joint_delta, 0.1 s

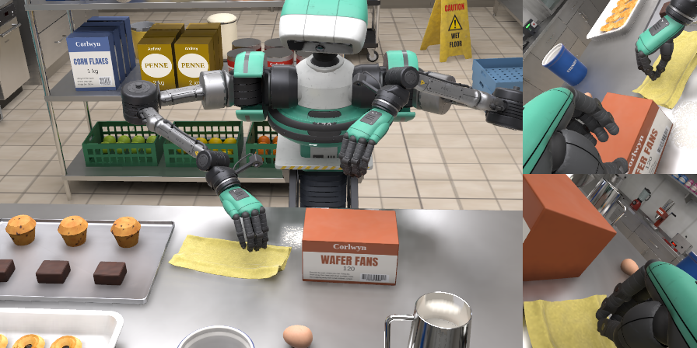R joints 105 70 -105 120 60 -25 31, 541 -145 52, 31 23 -92, 74 56 38, 0, tips 15 42 124, 21 52 126, 4 50 125, -13 51 121, -27 53 109. L joints 99 55 -64 124 84 -72 29, 448 67 198, 9 -10 -99, -73 67 -14, 26, tips 15 -26 124, 21 -67 125, 4 -68 125, -13 -68 122, -27 -70 109. Torso joints 221. Camera 1702 -12 872, -87 -9 -48, -8 100 -4

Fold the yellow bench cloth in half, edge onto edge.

R475477498470481540497501t500503499i500497499m500499499r500501500l500501500 L499501499500500502499499t500500500i500500500m500500500r500501500l500500500
